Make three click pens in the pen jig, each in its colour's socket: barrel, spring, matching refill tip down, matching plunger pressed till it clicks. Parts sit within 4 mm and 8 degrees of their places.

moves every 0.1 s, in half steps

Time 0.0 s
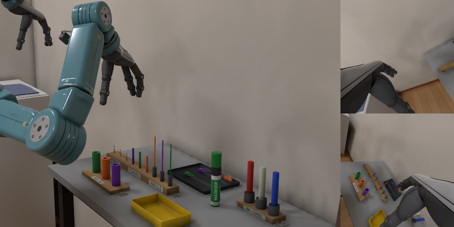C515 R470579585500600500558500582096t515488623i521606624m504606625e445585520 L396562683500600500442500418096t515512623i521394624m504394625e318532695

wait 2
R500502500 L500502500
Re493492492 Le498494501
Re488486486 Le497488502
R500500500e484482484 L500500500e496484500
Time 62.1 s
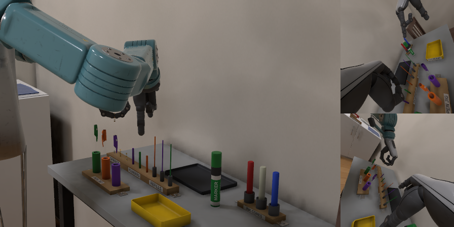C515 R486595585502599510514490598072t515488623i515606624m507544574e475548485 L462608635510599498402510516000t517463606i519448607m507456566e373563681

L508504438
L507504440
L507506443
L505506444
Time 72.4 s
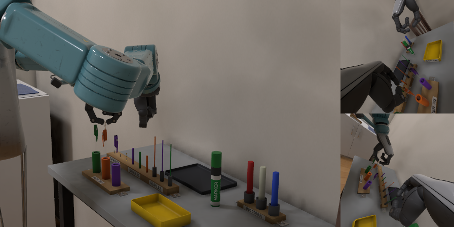C515 R486598585502599510514489598004t517533606i518561608m507543574e475548485 L457609629510599500401510505000t517466606i519446608m506456566e373568678

L527490572500520500500i499493500m500500502
L535504590500526500500t500501500
L536516592499526498500m500500502
L532542581499518498500m500500502
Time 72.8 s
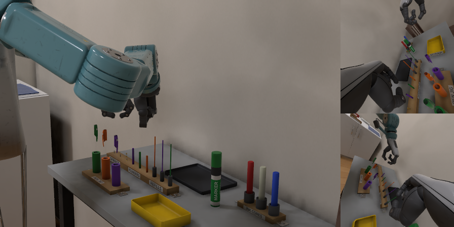C515 R486598585502599510514490598004t517533606i518561608m507543574e475548485 L464611647510599498403511521005t517468606i518440608m506456568e371559685

L525568564500510500500i500499500m500500502
L518586547500506500500m500500502e515508489
L514594536m500500502
L511594531m500500502
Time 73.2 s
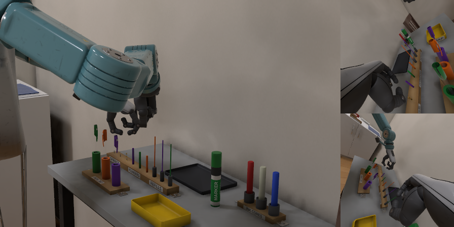C515 R486598585502599510514490598004t517533606i518561608m507543574e475548485 L467629656510599497404510525005t517468606i518439608m506457571e373560684

L508588523m500500502
L506570515m500500502
L504552507m500500502
L501538502m500500502
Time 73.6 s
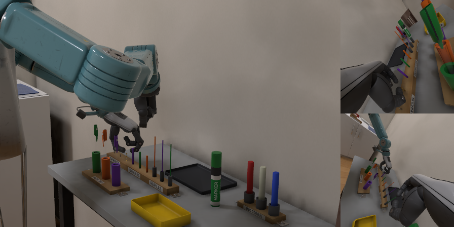C515 R486598585502599510514490598004t517533606i518561608m507543574e475548485 L469642659510599497404511525005t517468606i518439608m506457573e377564679

L500530500
L498518501
hold
hold
L500500500
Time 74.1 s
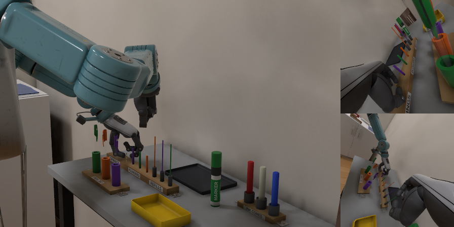C515 R486598585502599510514490598004t517533606i518561608m507543574e475548485 L468645659510599498404511525005t517468606i518439608m506457574e378566677

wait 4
L502502499t500497500i500503500
L502500499t500495500i500505500
Li500505500
Li501506500
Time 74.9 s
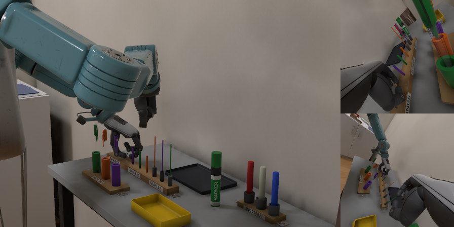C515 R486598585502599510514490598004t517533606i518561608m507543574e475548485 L468645659510599498404510525000t517464607i518443608m506457574e378566677

L500496500t501503500i501505500
Li500501499
Lt500499498i500502498m500500499
Lt500496498i500503498m500500497
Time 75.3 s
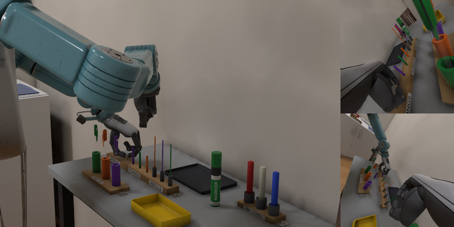C515 R486598585502599510514490598004t517533606i518561608m507543574e475548485 L468645659510599498404511525000t518466606i519446607m506457574e378566677

Lt500499500i500502500m500500501
L500498500i500499501
Lt500498500i500501500m500499500
Li500502499m500500497
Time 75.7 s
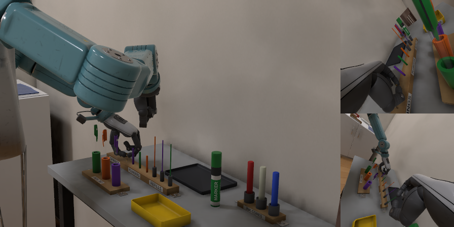C515 R486598585502599510514490598004t517533606i518561608m507543574e475548485 L468645659510599498404511525000t518464606i519447608m506457574e378566677

L501490502t500497499
L500474500i500503499m500500497
L499448498m500500497
L496422498t500497499m500500497
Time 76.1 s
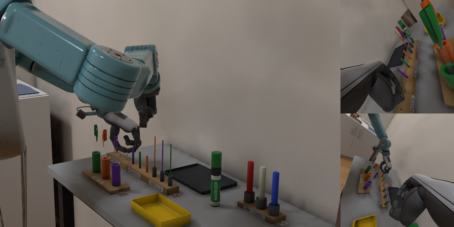C515 R486598585502599510514490598004t517533606i518561608m507543574e475548485 L468639659510599498404511525000t518463606i519448608m507457570e376564679

L494402497500498500500m500500497e478462538
L492390493500496500500m500499498
L483398482498488501500
L471414470498476501500
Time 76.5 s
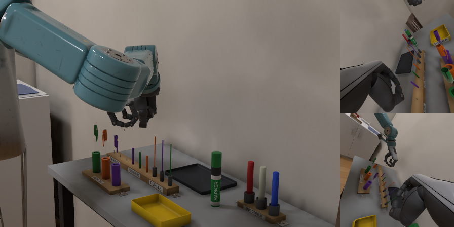C515 R486598585502599510514490598004t517533606i518561608m507543574e475548485 L466618657511599498403511521000t517463606i519448608m507456567e371557686

L459440461499466503500
L454462455501462502500
L452480452500464500500
L447492447500472500500
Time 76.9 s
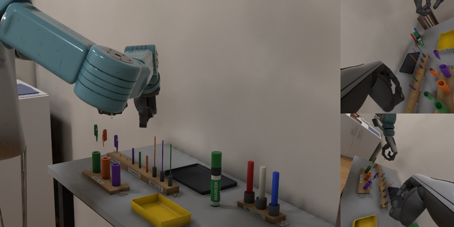C515 R486598585502599510514490598004t517533606i518561608m507543574e475548485 L459609650510599501401510499000t517463606i519448608m507456567e366561685

L448502449498482501500
L458506459498490501500e486516492
L473506474
L487504489500500500500
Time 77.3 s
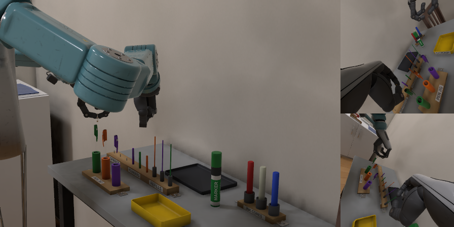C515 R486598585502599510514489598004t517533606i518561608m507543574e475548485 L449609640510599501401510487000t517463606i519448608m507456567e363565683

L495502496
hold
hold
hold
L500506500
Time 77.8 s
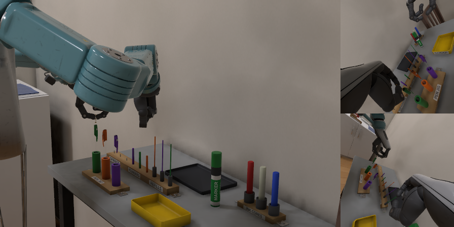C515 R486598585502599510514490598004t517533606i518561608m507543574e475548485 L448610639510599501401510487000t517463606i519448608m507456567e362566683

L499512498
L499514498
L501512497
L500512500
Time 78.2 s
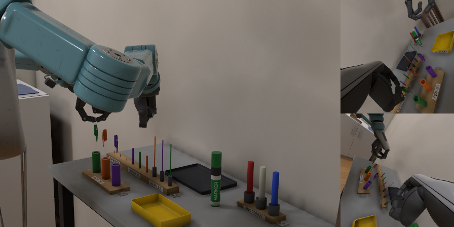C515 R486598585502599510514490598004t517533606i518561608m507543574e475548485 L448612639510599501401510487000t517463606i519448608m507456567e362567682

L500512500
L500508500
hold
hold
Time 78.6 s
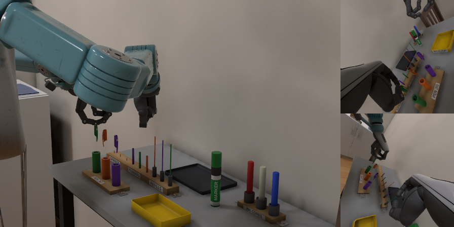C515 R486598585502599510514490598004t517533606i518561608m507543574e475548485 L448614639510599501401510487000t517463606i519448608m507456567e362567682

R510506513500508500500 Lt501498499
R519512529500516500500 L500498500t500499500i500501500
R529520546501526502500 L500496500t500501500i500499500
R538526559500534500500 L500494500t500502500
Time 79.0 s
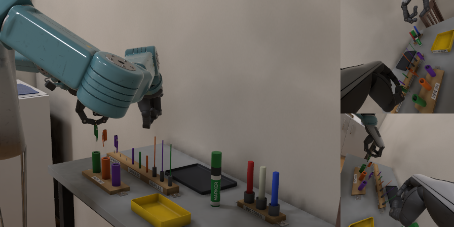C515 R489600590502599510524490597004t517533606i518561608m507543574e476553490 L448613639510599501401510487000t517464606i519447608m507456567e362567682

R545530567500540500500 L500482500t500502500i500498500
R547532570501540497500 L498466504t500503500i500497500
R546540568501540497500 L489452518500506500500t500505500i499493500m500500501
R542550561500538500500 L479446535500512500500t500503500i499493500m500501504
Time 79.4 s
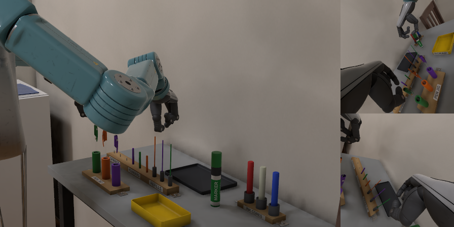C515 R499607604505599509550489586004t517533606i518561608m507543574e476564506 L447607640510599501401510489003t517467606i519444608m507456567e361564684

R525558539500524500500 L465456557500520500500t501500500m500501505
R509562516 L457468573500524500500t500499500m500500505
R501554502 L452476581500528500500t500499500
R500538500 L452478581500528500500m500500502
